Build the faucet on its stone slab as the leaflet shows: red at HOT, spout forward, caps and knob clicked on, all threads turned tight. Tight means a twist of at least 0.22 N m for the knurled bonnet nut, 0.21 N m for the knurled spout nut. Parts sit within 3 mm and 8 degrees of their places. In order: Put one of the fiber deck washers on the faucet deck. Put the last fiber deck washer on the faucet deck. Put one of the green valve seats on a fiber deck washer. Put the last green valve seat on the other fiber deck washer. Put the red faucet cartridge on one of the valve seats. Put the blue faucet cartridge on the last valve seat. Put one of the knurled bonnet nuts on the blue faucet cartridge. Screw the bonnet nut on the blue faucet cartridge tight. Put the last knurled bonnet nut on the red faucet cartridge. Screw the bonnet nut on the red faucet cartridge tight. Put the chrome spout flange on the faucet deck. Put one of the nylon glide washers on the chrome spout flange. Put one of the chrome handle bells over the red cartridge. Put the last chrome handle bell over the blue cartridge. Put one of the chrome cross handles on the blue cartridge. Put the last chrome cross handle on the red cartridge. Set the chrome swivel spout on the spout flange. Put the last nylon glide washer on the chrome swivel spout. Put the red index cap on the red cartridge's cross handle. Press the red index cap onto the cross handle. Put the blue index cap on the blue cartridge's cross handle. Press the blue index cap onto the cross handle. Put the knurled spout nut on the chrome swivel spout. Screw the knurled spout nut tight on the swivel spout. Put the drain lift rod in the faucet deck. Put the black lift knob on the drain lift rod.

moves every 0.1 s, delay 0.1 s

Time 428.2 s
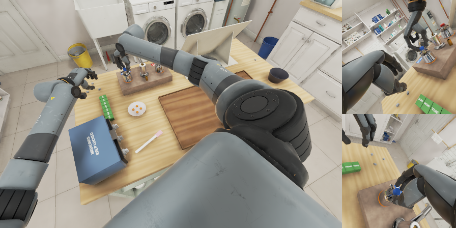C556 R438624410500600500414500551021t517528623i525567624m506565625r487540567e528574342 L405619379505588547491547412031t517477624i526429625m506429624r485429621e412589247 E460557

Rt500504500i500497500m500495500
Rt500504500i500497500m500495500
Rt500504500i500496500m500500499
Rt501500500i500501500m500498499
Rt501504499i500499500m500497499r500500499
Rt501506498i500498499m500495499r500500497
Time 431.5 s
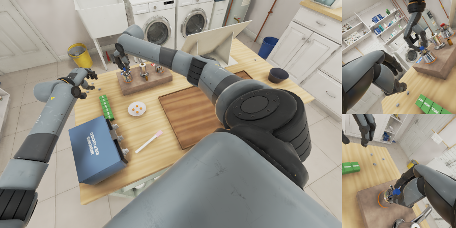C556 R437625410500600500414500551016t517528624i525561625m506560625r487540567e528574342 L405619379505588547491547412031t517477624i526429625m506429624r485429621e412589247 E460557

Rt501511497i499492498m500497498r500500497
Rt501509498i499493498m500498499
Rr500500497
Rt501507499m500498499r500500497
Rr500500497
hold
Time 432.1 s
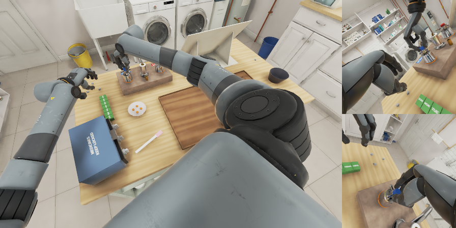C556 R437625410500600500414500551014t517530623i525561625m506560624r487540563e528574342 L405619379505588547491547412031t517477624i526429625m506429624r485429621e412589247 E460557

Rr500500497
R501498500
R501496500
R501496500t501508498r500501498
Rt501509498i499492498
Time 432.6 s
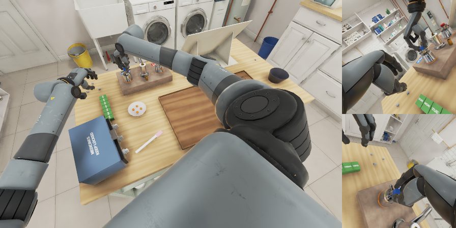C556 R438625410500600500414500551014t517530624i525561625m506560624r487540559e528574342 L405619379505588547491547412031t517477624i526429625m506429624r485429621e412589247 E460557

R501496499t501510497m500497499
Ri499491497r500501499
hold
R500498500i499490497r500501499
R500499500r500501499
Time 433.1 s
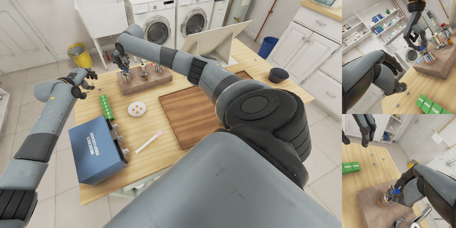C556 R437625410500600500414500551013t517530624i525561625m506559624r487542557e528574342 L405619379505588547491547412031t517477624i526429625m506429624r485429621e412589247 E460557

R501500499t500505499i500495499m500499500
Rt500501500i500501500m500501500r500499501
Rt500499500i500501500m500501500r500499501
Rt500499500i500502500m500502500
Rt500498500i500502500m500503500
Rt500497500i500503500m500503500
R500500500t500495500i501507499m500506500r500499503
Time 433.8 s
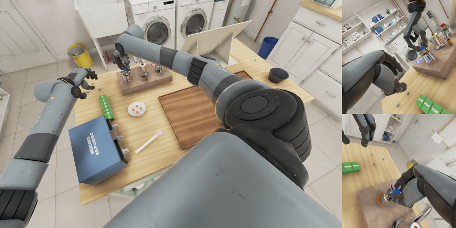C556 R437625410500600500414500551019t517528624i525564626m506563624r487542557e528574342 L405619379505588547491547412031t517477624i526429625m506429624r485429621e412589247 E460557

Rt500497500i501505499m500506500r500499505
Rr500499505
Rr500500506
Ri500499500r500500505
hold
